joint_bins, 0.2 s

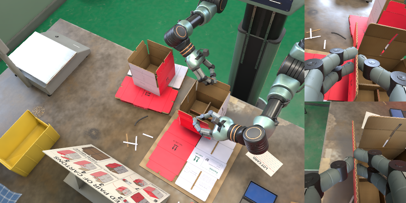R joints -21 -4 127 48 -96 3, 324 -42 201, 11 79 -61, 98 0 18, 0, tips 0 -7 144, 12 6 146, -12 5 145. L joints 21 -4 74 60 -95 15, 511 -7 199, -8 -90 -43, -98 -1 18, 0, tips 0 7 144, 12 -5 146, -12 -7 145. Torso joints 893. Base. Camera 943 203 1151, -37 -36 -85, -55 83 -12

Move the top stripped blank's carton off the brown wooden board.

98 131 143 131 145 107 0 128 128 128 128 128 128 128 128 128 121 127 134 128 124 138 0 128 128 128 128 128 128 128 128 128 128 128 128 128
